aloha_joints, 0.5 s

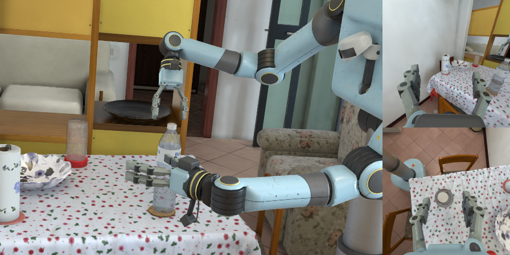R joints 20 43 79 73 -99 96, 465 -416 308, 8 52 -85, 99 -12 2, 70. L joints 25 -2 62 91 -55 -95, 635 37 333, 57 -82 0, -82 -57 0, 104. Torso joints 545. Camera 959 1350 838, -29 -91 -29, -96 27 10
[0.430, -0.031, 1.083, 1.594, -0.952, -1.652, 1.00, 0.358, 0.750, 1.387, 1.279, -1.736, 1.669, 0.68, 0.545]

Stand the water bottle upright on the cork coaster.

[0.430, -0.031, 1.084, 1.593, -0.952, -1.652, 1.00, 0.404, 0.836, 1.404, 1.375, -1.795, 1.710, 0.68, 0.545]
